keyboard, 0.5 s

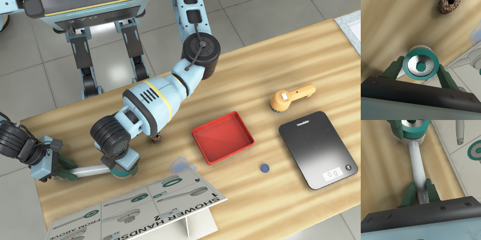R -272 973 255, 55 82 -15, 17 -29 -94, 26. L -128 947 277, 1 100 -1, 81 -1 -59, 79. Base. Camera 997, 4 92 40, 100 -4 0

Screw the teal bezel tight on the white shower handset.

R> x26 L> q2 z15
